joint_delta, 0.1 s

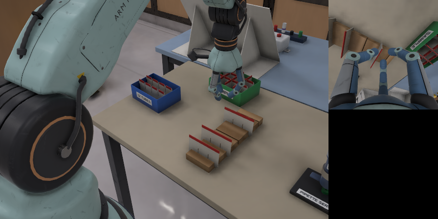R joints -10 47 86 -2 41 12, 556 100 114, 1 0 -100, 100 -1 1, 26, tips 0 -21 146, 19 11 146, -18 11 146. Torso joints 308. Camera -101 -343 644, 55 59 -60, 70 -72 -6

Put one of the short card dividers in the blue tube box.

R541504503502495454501t500500500i500500500m500500500
